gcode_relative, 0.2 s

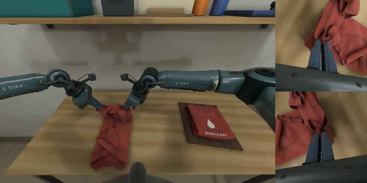R 481 55 945, 17 47 -87, 96 -27 4, 4. L 479 190 946, 17 -46 -87, -96 -28 -4, 4. Base. Head 0 38. Camera 116 0 1321, 79 0 -61, 0 -100 0

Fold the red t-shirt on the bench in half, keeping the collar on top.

T1 G91 G1 X-21.9 Y-0.1 Z1.7 A-0.2 B-0.1 C4.6 S0.0
T2 G91 G1 X-22.5 Y0.1 Z0.8 A0.2 B-0.1 C-4.2 S6.6
